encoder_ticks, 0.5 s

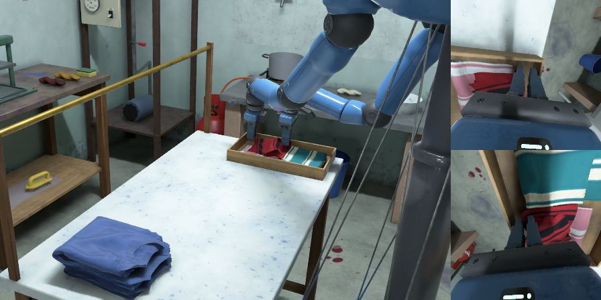R joints -16 16 86 -5 -98 -14, 537 -107 49, 8 -7 -99, -47 88 -10, 11. L joints -23 40 45 4 -70 -131, 661 -42 50, 22 -16 -96, 43 -87 25, 14. Torso joints 716. Base. Camera -674 1221 759, 70 -59 -39, -63 -77 5
1870,2233,3022,1992,929,1893,11,1791,2507,2560,2095,1251,559,14,716,0,0,2048

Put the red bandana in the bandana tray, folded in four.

1874,2234,3087,2035,876,1816,12,1816,2465,2715,2111,1112,558,19,716,0,0,2048
